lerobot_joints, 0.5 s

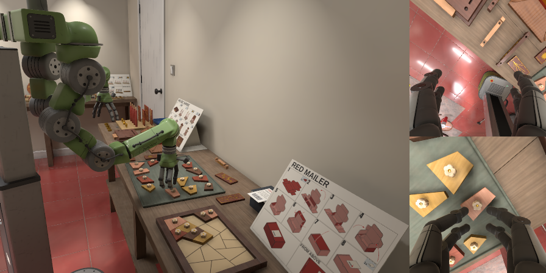R joints 4 -29 57 78 130 135 -88, 411 -219 55, -1 0 -100, -83 -55 1, 31, tips 18 -24 147, 18 24 147, -18 23 146, -18 -23 146. L joints 35 -2 83 32 61 -149 136, 459 462 209, 0 0 -100, 34 -94 0, 126, tips 18 74 147, 18 -74 147, -18 -74 147, -18 74 147. Torso joints 749. Base. Camera -284 -1114 640, 68 67 -30, 71 -70 4
{"right_j1.pos": 3.7, "right_j2.pos": -29.4, "right_j3.pos": 57.4, "right_j4.pos": 78.1, "right_j5.pos": 129.6, "right_j6.pos": 134.9, "right_j7.pos": -87.5, "right_grip.pos": 25, "right_thumb_x.pos": 18.3, "right_thumb_y.pos": -23.7, "right_thumb_z.pos": 146.7, "right_index_x.pos": 18.4, "right_index_y.pos": 23.8, "right_index_z.pos": 146.6, "right_middle_x.pos": -18.4, "right_middle_y.pos": 23.2, "right_middle_z.pos": 146.3, "right_ring_x.pos": -18.4, "right_ring_y.pos": -23.2, "right_ring_z.pos": 146.2, "left_j1.pos": 35.0, "left_j2.pos": -1.7, "left_j3.pos": 82.6, "left_j4.pos": 32.1, "left_j5.pos": 60.9, "left_j6.pos": -149.0, "left_j7.pos": 135.7, "left_grip.pos": 100, "left_thumb_x.pos": 18.4, "left_thumb_y.pos": 74.0, "left_thumb_z.pos": 146.6, "left_index_x.pos": 18.4, "left_index_y.pos": -74.1, "left_index_z.pos": 146.5, "left_middle_x.pos": -18.4, "left_middle_y.pos": -74.1, "left_middle_z.pos": 146.5, "left_ring_x.pos": -18.4, "left_ring_y.pos": 74.1, "left_ring_z.pos": 146.5, "t1.pos": 749.2, "forward.pos": 0.0, "left.pos": 0.0, "turn_left.pos": 0.0}

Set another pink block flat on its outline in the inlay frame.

{"right_j1.pos": 4.0, "right_j2.pos": -27.9, "right_j3.pos": 54.0, "right_j4.pos": 77.8, "right_j5.pos": 132.3, "right_j6.pos": 131.2, "right_j7.pos": -85.3, "right_grip.pos": 25, "right_thumb_x.pos": 18.3, "right_thumb_y.pos": -22.2, "right_thumb_z.pos": 146.7, "right_index_x.pos": 18.4, "right_index_y.pos": 22.4, "right_index_z.pos": 146.6, "right_middle_x.pos": -18.4, "right_middle_y.pos": 22.2, "right_middle_z.pos": 146.3, "right_ring_x.pos": -18.4, "right_ring_y.pos": -22.2, "right_ring_z.pos": 146.2, "left_j1.pos": 35.0, "left_j2.pos": -1.7, "left_j3.pos": 82.6, "left_j4.pos": 32.1, "left_j5.pos": 60.9, "left_j6.pos": -149.0, "left_j7.pos": 135.7, "left_grip.pos": 100, "left_thumb_x.pos": 18.4, "left_thumb_y.pos": 74.0, "left_thumb_z.pos": 146.6, "left_index_x.pos": 18.4, "left_index_y.pos": -74.1, "left_index_z.pos": 146.5, "left_middle_x.pos": -18.4, "left_middle_y.pos": -74.1, "left_middle_z.pos": 146.5, "left_ring_x.pos": -18.4, "left_ring_y.pos": 74.1, "left_ring_z.pos": 146.5, "t1.pos": 749.2, "forward.pos": -0.1, "left.pos": -0.1, "turn_left.pos": 0.0}
